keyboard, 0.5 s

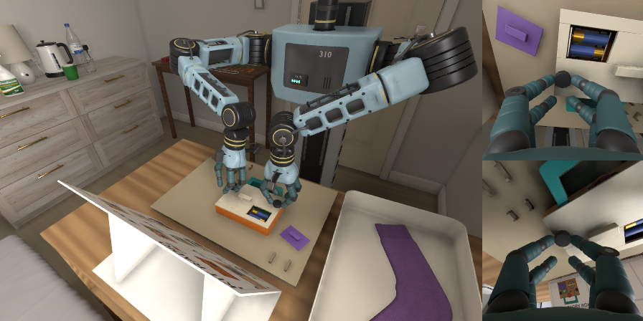R -60 493 551, -19 98 -10, 49 0 -87, 21, tips 19 -19 131, 19 19 132, -19 17 131, -19 -17 131. L 87 499 498, 1 100 3, -90 0 44, 21, tips 19 19 131, 19 -19 131, -19 -17 130, -19 16 130. Base. Camera 563, -3 59 81, 100 4 0

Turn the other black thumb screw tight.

R> a2 f2 w7 i1 e27 l6 x18 thumb 0 20 -7 index 0 -26 -12 middle 0 -20 -10 ring 0 20 -10 L> r1 w1 e1 x16 thumb 0 -7 -3 index 0 12 -5 middle 0 13 -5 ring 0 -13 -5
